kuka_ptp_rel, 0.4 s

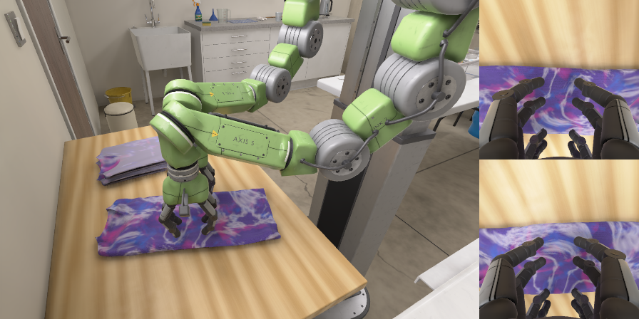R joints -28 -15 55 63 134 128 -5, 435 -12 51, 1 0 -100, -98 21 -1, 46, tips 19 -31 146, 18 31 146, -18 31 147, -18 -31 146. L joints -14 -9 38 79 52 -138 -126, 460 104 51, 0 0 -100, 98 -21 0, 46, tips 19 31 147, 18 -31 146, -18 -31 147, -18 31 147. Torso joints 754. Base. Camera 493 528 518, -27 -78 -57, -95 32 1

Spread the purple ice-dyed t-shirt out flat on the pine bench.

R: PTP_REL {A1 0.08, A2 0.18, A3 -0.58, A4 -0.08, A5 0.32, A6 -0.63, A7 0.19}
R: GRIP(46.5)
L: PTP_REL {A1 -0.07, A2 0.14, A3 -0.68, A4 0.06, A5 -0.65, A6 0.91, A7 -0.58}
L: GRIP(46.1)
